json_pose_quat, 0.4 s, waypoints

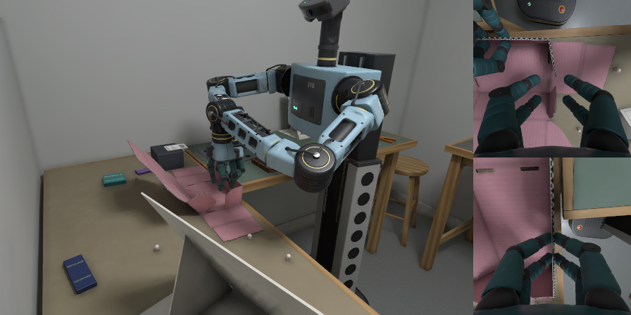R 382 -20 58, 4 1 -100, -99 -11 -4, 0, tips 19 -5 129, 19 7 130, -19 7 130, -19 -5 130. L 441 87 104, -1 0 -100, -12 99 0, 34, tips 19 25 131, 19 -25 131, -19 -25 131, -19 25 131. Base. Camera 690 895 521, -32 -87 -37, -94 34 1
{"right": {"position": [0.382, -0.020, 0.058], "rotation": [0.017, -0.744, 0.668, -0.012], "gripper": 0.000, "thumb": [0.019, -0.005, 0.129], "index": [0.019, 0.007, 0.130], "middle": [-0.019, 0.007, 0.130], "ring": [-0.019, -0.005, 0.130]}, "left": {"position": [0.441, 0.087, 0.104], "rotation": [0.003, 0.060, -0.998, -0.001], "gripper": 0.034, "thumb": [0.019, 0.025, 0.131], "index": [0.019, -0.025, 0.131], "middle": [-0.019, -0.025, 0.131], "ring": [-0.019, 0.025, 0.131]}, "base": [0.000, 0.000, 0.000]}

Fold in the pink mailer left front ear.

{"right": {"position": [0.385, -0.019, 0.050], "rotation": [0.015, -0.744, 0.668, -0.013], "thumb": [0.019, 0.017, 0.115], "index": [0.019, -0.028, 0.103], "middle": [-0.019, -0.028, 0.104], "ring": [-0.019, 0.031, 0.101]}, "left": {"position": [0.451, 0.092, 0.075], "rotation": [0.002, 0.058, -0.998, 0.001], "index": [0.019, -0.026, 0.131]}}
